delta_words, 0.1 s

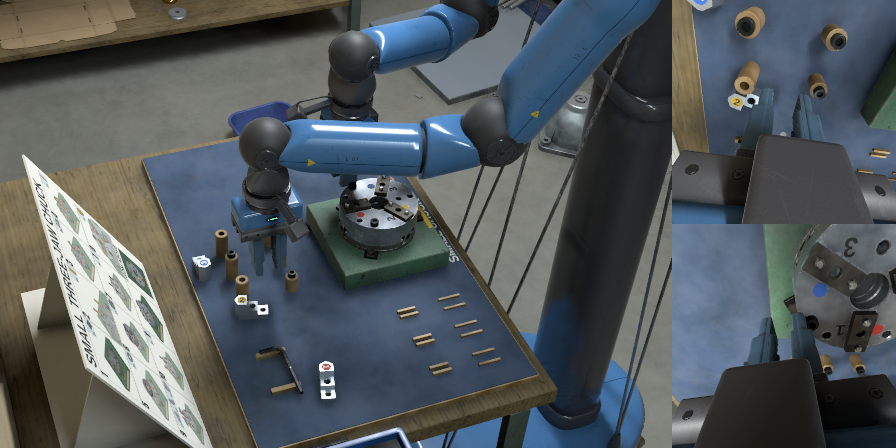R 54 1136 1412, -3 100 0, 50 1 -87, 17. L -61 1166 1229, 1 100 0, 93 -1 36, 22. Base. Camera 1250, 2 66 75, 100 -4 0

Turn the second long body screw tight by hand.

R right 13 near 2 ccw 1 tipright 2 open 3 L right 3 up 2 near 1 tipaway 0 B500500500
